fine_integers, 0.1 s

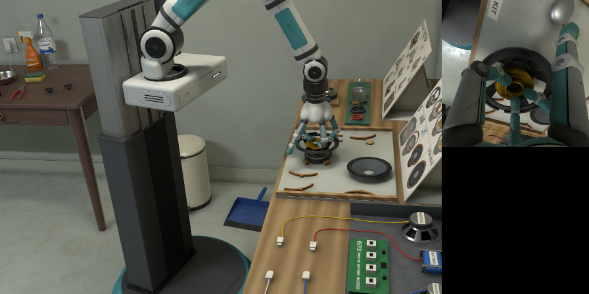R 516 140 68, 0 0 -100, 98 -21 0, 31, tips 0 -24 132, 103 -33 138, 13 18 133, -14 19 133, -104 -33 137. Base. Camera 1082 -1312 863, -48 75 -45, 86 50 -9
51574,14025,6811,24401,19762,35,3084,0,-2414,13235,10310,-3310,13765,1341,1771,13264,-1441,1907,13282,-10408,-3343,13674,0,0,0

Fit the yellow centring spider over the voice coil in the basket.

51563,14012,6402,24405,19762,5,2800,0,-2351,13184,10749,-3447,13371,1205,1662,13217,-1310,1787,13193,-10418,-3384,13636,-9,-5,0
